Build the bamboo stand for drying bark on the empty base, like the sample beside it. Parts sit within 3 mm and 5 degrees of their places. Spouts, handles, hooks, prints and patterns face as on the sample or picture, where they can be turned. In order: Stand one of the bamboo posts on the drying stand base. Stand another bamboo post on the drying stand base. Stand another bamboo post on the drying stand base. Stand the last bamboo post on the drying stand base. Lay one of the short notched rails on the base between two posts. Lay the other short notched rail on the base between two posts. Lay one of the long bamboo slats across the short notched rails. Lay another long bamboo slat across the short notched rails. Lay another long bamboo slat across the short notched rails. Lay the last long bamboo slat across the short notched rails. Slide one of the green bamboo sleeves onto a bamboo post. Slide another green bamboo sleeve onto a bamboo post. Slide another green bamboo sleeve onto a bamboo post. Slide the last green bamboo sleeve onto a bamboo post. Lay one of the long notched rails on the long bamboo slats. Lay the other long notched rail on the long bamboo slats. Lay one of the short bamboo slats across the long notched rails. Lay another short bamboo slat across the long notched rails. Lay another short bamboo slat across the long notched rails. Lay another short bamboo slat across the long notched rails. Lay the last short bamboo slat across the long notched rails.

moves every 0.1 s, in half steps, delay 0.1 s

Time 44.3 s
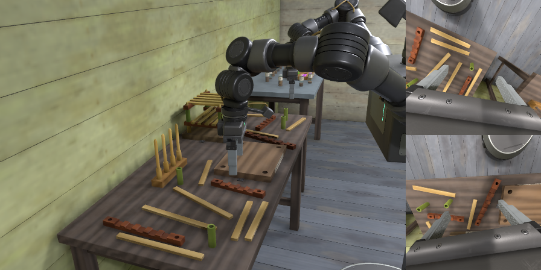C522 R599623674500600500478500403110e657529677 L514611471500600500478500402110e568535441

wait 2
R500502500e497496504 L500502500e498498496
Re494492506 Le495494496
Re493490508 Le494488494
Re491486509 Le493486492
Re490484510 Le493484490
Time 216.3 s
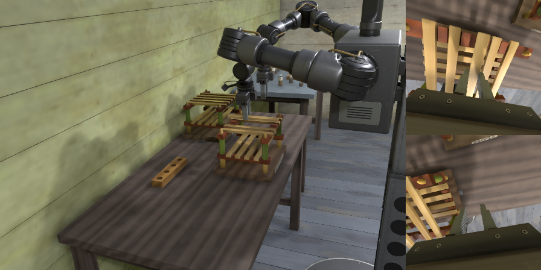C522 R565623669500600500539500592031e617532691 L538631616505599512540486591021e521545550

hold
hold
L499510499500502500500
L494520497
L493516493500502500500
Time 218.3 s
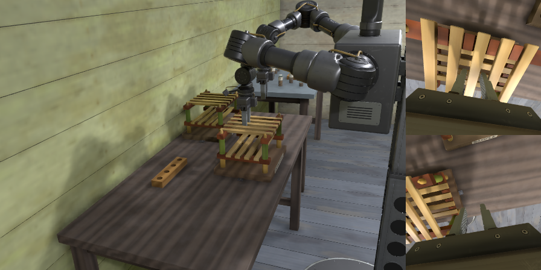C522 R565623669500600500539500592031e617532691 L537637615500600500541500591031e528546558

hold
R509498519500500500540 L500478500
R521498540501500501540 L497460494
R530500559501500501540e549500520 L487456474e488452473
R537500569500500500540e553502522 L478464450500500500540e476448451
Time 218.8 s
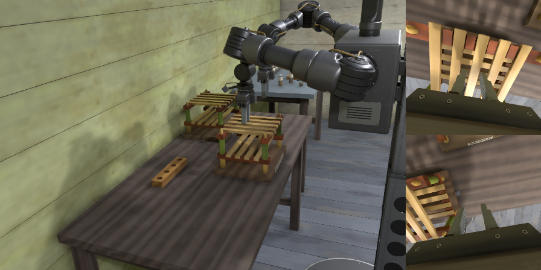C522 R569623677500600500539500592049e623532694 L536630613499600500541500591031e527541556

R532498561500500500540e547504519 L463474425500500500540
R524500543500500500540e538504514 L452484408499500499540
R510500523500500500532 L447490399500500497540
L449492398500500497540
L450492402500500500540
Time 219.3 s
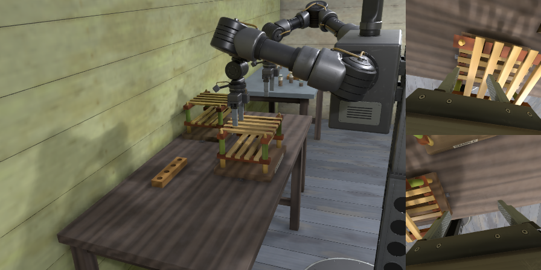C522 R574623687500600500539501592110e631533697 L524626589500600500541500591074e514534533

L451496403500500500536
L451506403
L451518403e476504410
L454536406
L461552419
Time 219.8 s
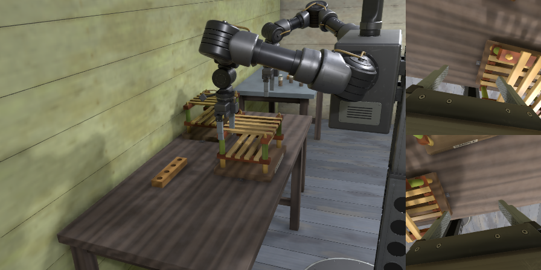C522 R574623686500600500539500592110e631533697 L511629564500600501541499591110e506535507

L470574438
L477584458
L487580474
L495562488
L497534497
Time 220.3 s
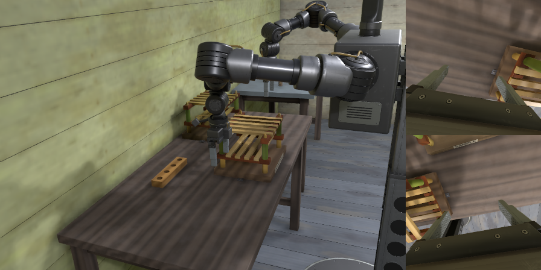C522 R574623686500600500539500592110e631533697 L505649553501600500541500591110e503549500

L500512500
hold
hold
hold
hold
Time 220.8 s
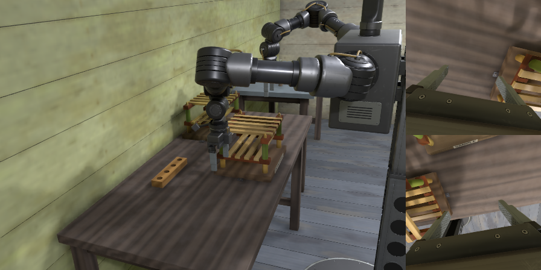C522 R574623686500600500539500592110e630533697 L505650553500600500541500591110e502550500

hold
hold
hold
hold
hold
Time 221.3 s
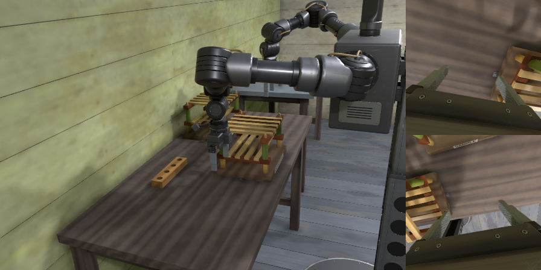C522 R574623686500600500539500592110e630533697 L505650553500600500541500591110e502550500

done
